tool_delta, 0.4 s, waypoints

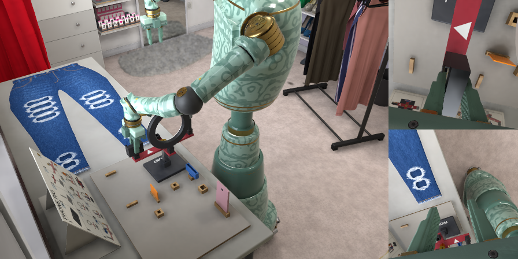R -196 683 1559, 0 100 0, 89 0 46, 41. L -264 946 1101, -6 100 -5, 58 0 -81, 21. Base. Camera 1144, -1 61 79, 100 2 0

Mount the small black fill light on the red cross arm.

R501498500500499500500 L501500516500500500480 B500500500
